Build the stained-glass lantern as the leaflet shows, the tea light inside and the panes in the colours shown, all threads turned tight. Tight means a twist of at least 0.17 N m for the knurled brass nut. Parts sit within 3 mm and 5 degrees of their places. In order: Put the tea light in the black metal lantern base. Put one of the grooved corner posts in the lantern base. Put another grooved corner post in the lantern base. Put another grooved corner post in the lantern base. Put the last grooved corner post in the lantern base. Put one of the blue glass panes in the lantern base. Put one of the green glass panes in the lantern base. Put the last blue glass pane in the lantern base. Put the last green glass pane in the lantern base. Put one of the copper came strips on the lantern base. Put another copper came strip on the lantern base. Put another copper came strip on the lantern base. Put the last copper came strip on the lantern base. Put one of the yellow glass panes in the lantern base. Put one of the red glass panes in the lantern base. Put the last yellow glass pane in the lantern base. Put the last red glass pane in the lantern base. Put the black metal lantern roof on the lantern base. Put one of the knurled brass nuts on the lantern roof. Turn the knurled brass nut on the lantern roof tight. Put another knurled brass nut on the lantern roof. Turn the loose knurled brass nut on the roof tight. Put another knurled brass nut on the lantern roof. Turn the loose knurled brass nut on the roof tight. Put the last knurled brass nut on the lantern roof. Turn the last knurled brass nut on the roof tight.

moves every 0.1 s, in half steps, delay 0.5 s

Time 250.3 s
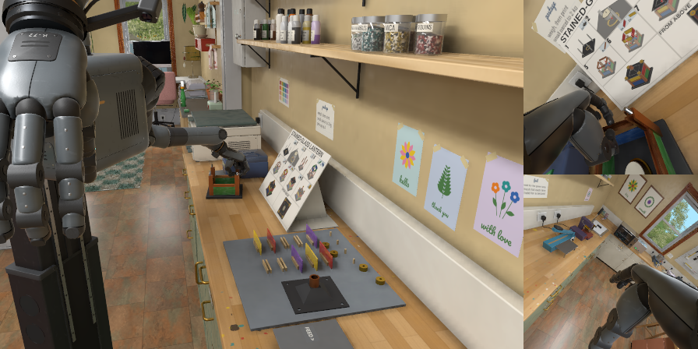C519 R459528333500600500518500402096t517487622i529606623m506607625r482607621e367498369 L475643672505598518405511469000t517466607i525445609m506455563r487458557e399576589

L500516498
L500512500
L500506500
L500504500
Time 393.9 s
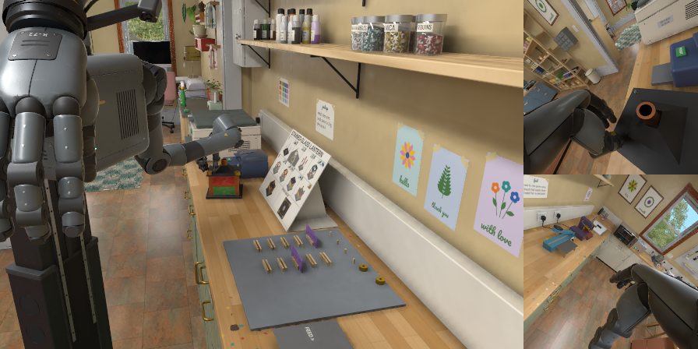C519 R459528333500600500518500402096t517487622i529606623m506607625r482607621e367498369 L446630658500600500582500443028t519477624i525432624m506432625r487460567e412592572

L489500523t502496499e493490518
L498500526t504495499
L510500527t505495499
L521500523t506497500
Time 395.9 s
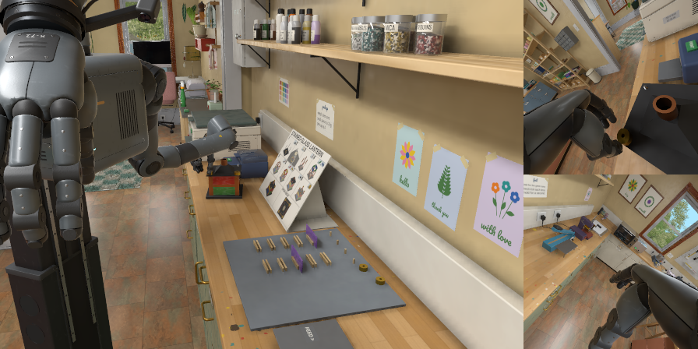C519 R458528333500600500518500402096t517487622i529606623m506607625r482607621e367499369 L440631656500600500582500443032t513481624i525432624m506432625r487460567e407592570

L531498516t508497500
L534500504t504500500
L529500492t500503501
R498502496 L521500481t499505501
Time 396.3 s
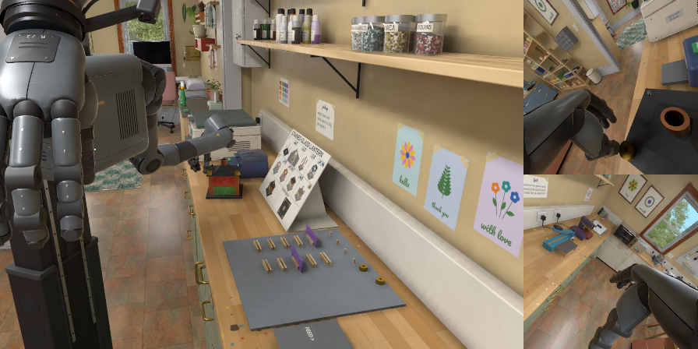C519 R458528333500600500518500402096t517487622i529606623m506607625r482607621e367499369 L438631661499600500582500443026t511474623i525432624m506432625r487460567e408591573

L516500473t497506501e497506490
L514504465t496507501
L510506469t495508501
R502500500 L503504484t495506501
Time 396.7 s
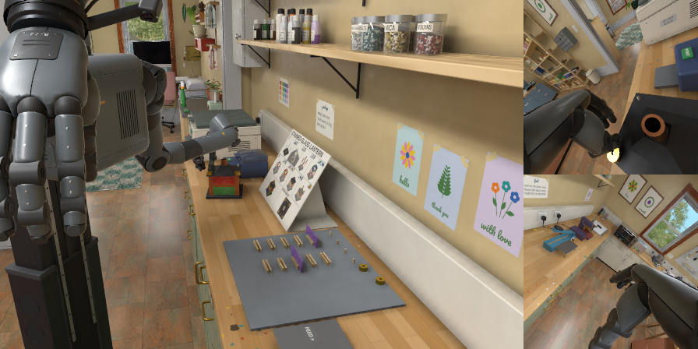C519 R459528334500600500518500402096t517487622i529606623m506607625r482607621e367498369 L444631663500600500583500444021t520470623i525432624m506432625r487460567e412590575

Lt499500500
Lt501498500
hold
Lt501498500
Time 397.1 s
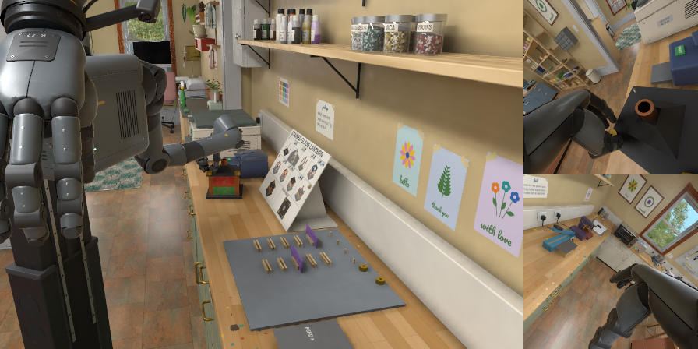C519 R458528333500600500518500402096t517487622i529606623m506607625r482607621e367499369 L448631657500600500583500444027t517475624i525432624m506432625r487460567e412592572

hold
L498498498
hold
hold
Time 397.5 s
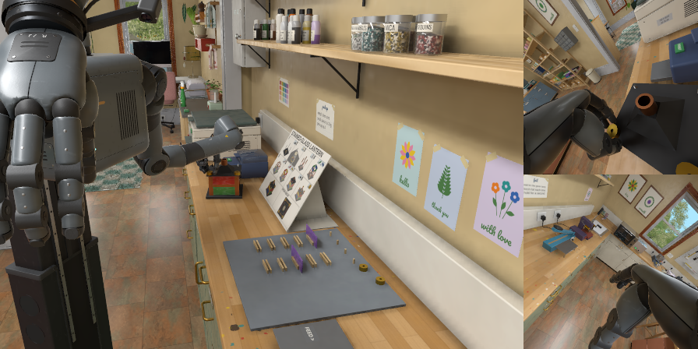C519 R459528333500600500518500402096t517487622i529606623m506607625r482607621e367499369 L448631656500600500582500443027t517476624i525432624m506432625r487460567e412592572

hold
L482498497
L464498496
L460498497
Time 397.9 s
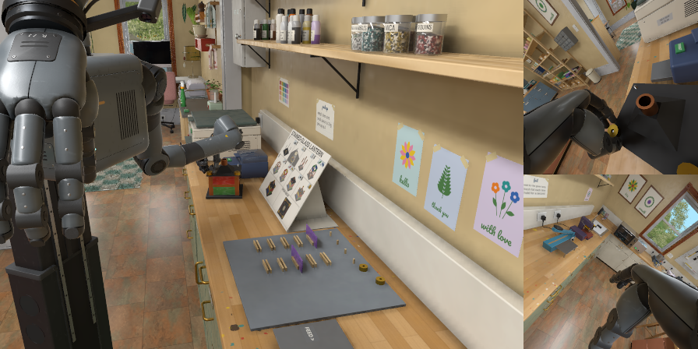C519 R459528333500600500518500402096t517487622i529606623m506607625r482607621e367499369 L447631656500600500582500443026t517475624i525432624m506432625r487460567e412592572

L468500504
L475502514t501495499
L481502523t501494499
L492502530t502493499
L502502530
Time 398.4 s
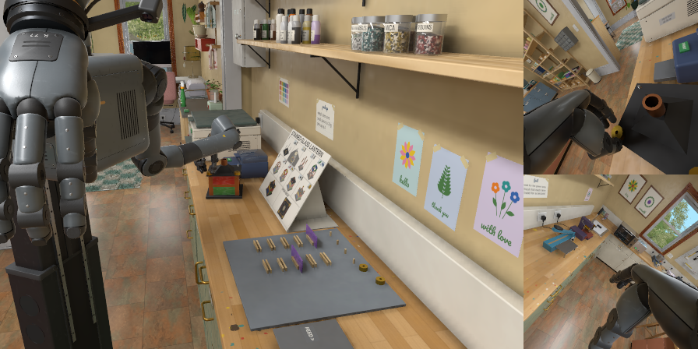C519 R459528333500600500518500402096t517487622i529606623m506607625r482607621e367499369 L443631656500600500582500443030t516478624i525432624m506432625r487460567e408592570

L516502525
L523502517t502500500
L528500506t500502500
L526500496t500504501
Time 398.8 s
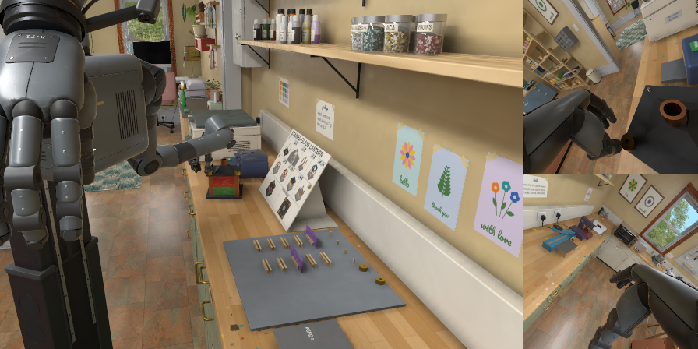C519 R459528333500600500518500402096t517487622i529606623m506607625r482607621e367499369 L438630658500600500582500443027t515476624i525432624m506432625r487460567e407591572

R498500498 L525500486
L519502477t499508502
L510502471t497511502
L500502468t494513502
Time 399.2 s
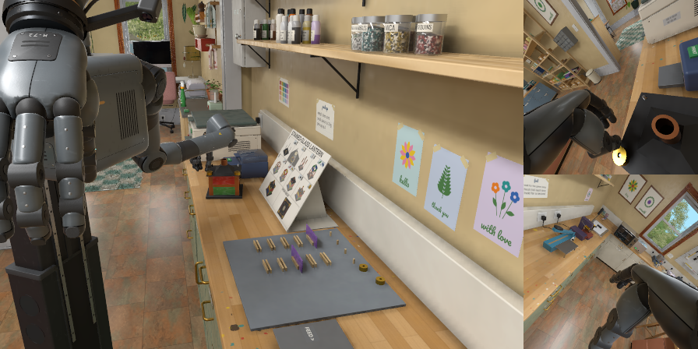C519 R459528334500600500518500402096t517487622i529606623m506607625r482607621e367499369 L441631663500600500583500444022t517470623i525432624m506432625r487460567e411590575

L486502469t493511501
L473504478t494507500e473502484
R498500500 L468502492t496502500
R500498504 L472500504t500496500
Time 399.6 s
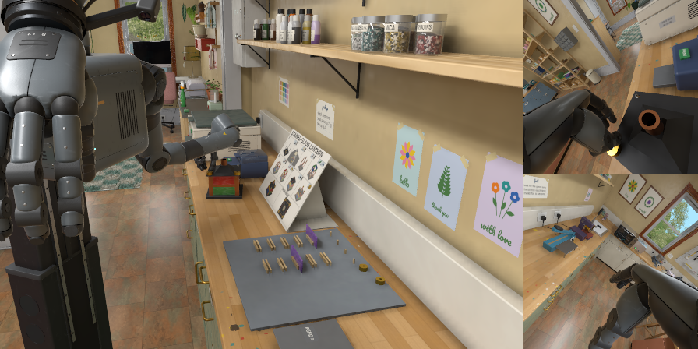C519 R458527334500600500518500402096t517487622i529606623m506607625r482607621e367499369 L446630661500600501583500444019t522468623i525432624m506432625r487460567e412591573

L477502515t502495500
L487502521t503495500
L494500524t503495499
L502500526t504495499
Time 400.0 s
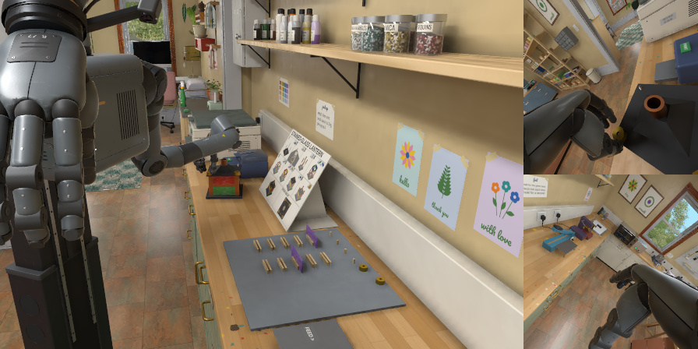C519 R458528333500600500518500402096t517487622i529606623m506607625r482607621e367498369 L443630655500600501583500443032t515480624i525432624m506432625r487460567e408592570

L514500527t505495499
L525502522t505498500
L527502510t501501500
L526500496
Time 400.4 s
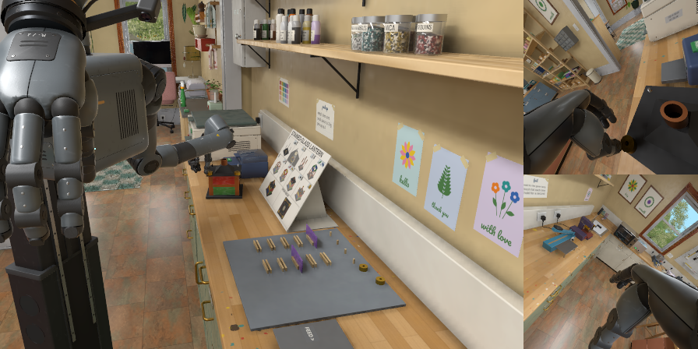C519 R459528333500600500518500402096t517487622i529606623m506607625r482607621e367498369 L438631658500600500582500443029t513477624i525432624m506432625r487460567e407591572

L523498483t498504501
R498502496 L520500475t498506502
L510502471t496509502
L498502470t494511502
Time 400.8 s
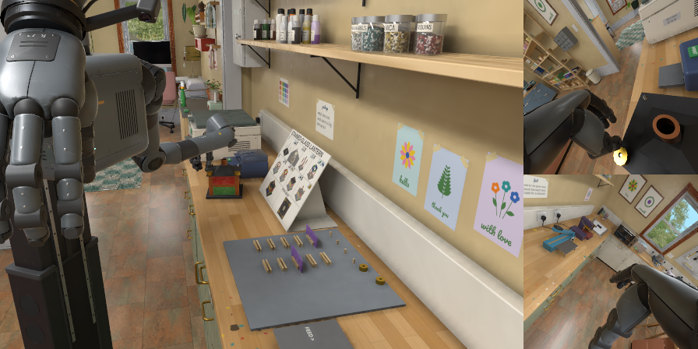C519 R459528334500600500518500402096t517487622i529606623m506607625r482607621e367498369 L441631663500600500582500443022t518471623i525432624m506432625r487460567e411590575

L484502473t493508501
R498500498 L473504478t494506500
L469504490
L472502504t498500500
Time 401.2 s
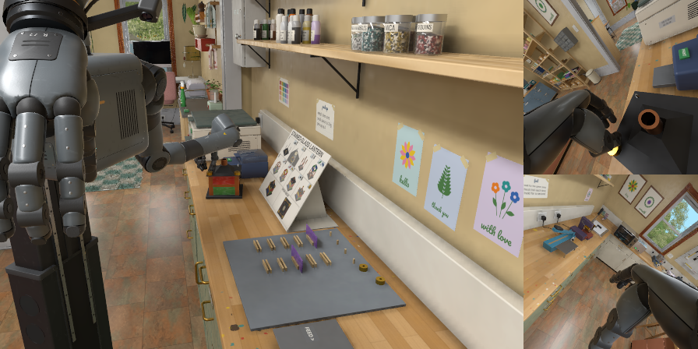C519 R459528333500600500518500402096t517487622i529606623m506607625r482607621e367498369 L446630661500600501583500444020t521469623i525432624m506432625r487460567e412591573

L479502515t502496500
L485500521t503495500e489492513
L494498524t504494499
L502500526t505495499
